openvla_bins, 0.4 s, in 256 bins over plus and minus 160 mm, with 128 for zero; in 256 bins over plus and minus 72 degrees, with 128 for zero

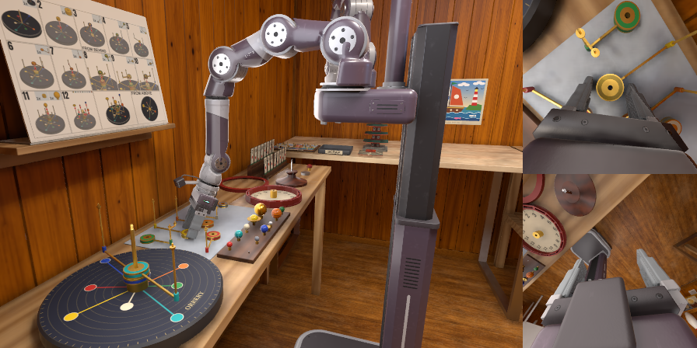R 309 -235 1457, 0 97 24, 75 -16 65, 94. L -215 167 990, -38 92 7, -38 -22 90, 60. Base. Camera 426, 0 -97 -24

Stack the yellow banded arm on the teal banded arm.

128 128 128 128 128 128 255 128 128 128 128 128 128 67 128 128 128
